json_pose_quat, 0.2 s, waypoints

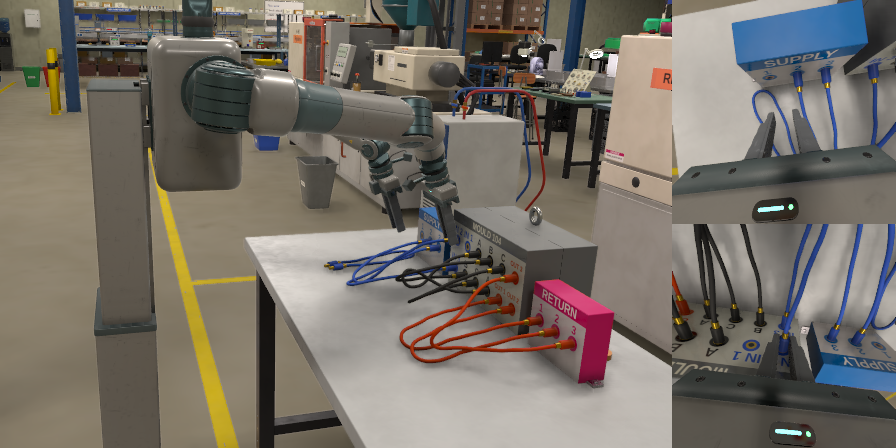R 735 152 988, 32 0 -95, -1 100 0, 17. L 665 362 968, 34 1 -94, 1 -100 0, 32. Base. Camera -98 -1466 1544, 28 92 -28, 96 -29 3
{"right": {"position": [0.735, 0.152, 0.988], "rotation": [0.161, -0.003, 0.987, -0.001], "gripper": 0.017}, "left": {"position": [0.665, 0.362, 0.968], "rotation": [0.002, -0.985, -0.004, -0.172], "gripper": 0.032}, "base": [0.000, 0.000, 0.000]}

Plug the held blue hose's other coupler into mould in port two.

{"right": {"position": [0.756, 0.152, 0.988], "rotation": [0.170, -0.003, 0.985, 0.001], "gripper": 0.000}, "left": {"position": [0.668, 0.362, 0.966], "rotation": [0.001, -0.985, -0.003, -0.174]}, "base": [0.001, 0.000, 0.000]}
